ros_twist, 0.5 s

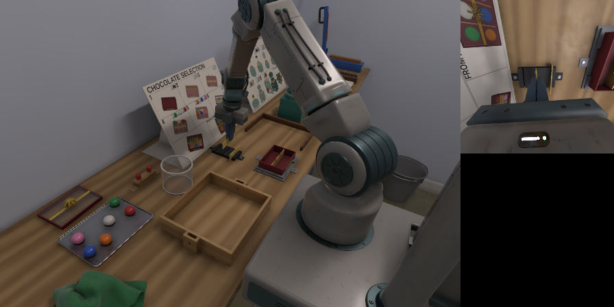R 501 -310 67, 1 0 -100, -100 -7 -1, 1. Base. Camera 50 521 636, 39 -73 -56, -86 -50 6

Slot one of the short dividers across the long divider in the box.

twist: {linear: {x: -0.054, y: -0.014, z: 0.037}, angular: {x: 0.00, y: -0.01, z: 0.68}}
gripper: {position: 0.000}
cmd_vel: {linear: {x: 0.000, y: 0.000}, angular: {z: 0.000}}
